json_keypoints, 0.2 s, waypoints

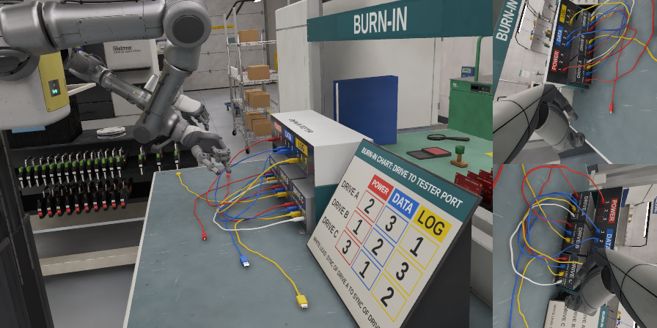R 538 -70 183, 40 -67 -62, 79 60 -14, 12, tips 15 31 135, 16 71 135, 7 47 80, -11 44 72. L 510 462 206, 35 45 -82, -80 60 0, 15, tips 15 -29 135, 16 -73 136, 7 -47 80, -11 -44 71. Base. Camera 459 -1206 523, 12 95 -28, 99 -15 -7
{"right": {"points": [489.5, 10.9, 257.9, 525.6, -79.1, 185.6, 550.4, -60.2, 181.2], "thumb": [15.3, 30.9, 134.5], "index": [16.1, 70.7, 135.5], "middle": [6.7, 46.6, 79.8], "ring": [-10.7, 43.6, 71.5]}, "left": {"points": [467.9, 407.7, 304.8, 495.8, 472.8, 206.4, 523.5, 451.8, 206.5], "thumb": [14.9, -28.8, 134.7], "index": [16.5, -72.8, 135.8], "middle": [6.9, -46.8, 80.2], "ring": [-10.8, -43.8, 71.2]}, "base": [0.0, 0.0, 0.000]}

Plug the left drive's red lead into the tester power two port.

{"right": {"points": [483.2, 9.1, 236.8, 509.2, -83.7, 163.5, 537.2, -68.7, 161.4], "thumb": [15.3, 31.0, 134.0], "index": [16.8, 71.1, 135.3], "middle": [6.5, 46.8, 79.8], "ring": [-10.7, 43.6, 71.2]}, "left": {"points": [467.8, 408.0, 304.7, 495.7, 473.0, 206.3, 523.3, 452.1, 206.4], "thumb": [14.6, -28.8, 134.6], "index": [16.3, -73.1, 135.8], "middle": [6.9, -46.9, 79.9], "ring": [-10.8, -43.9, 70.4]}}
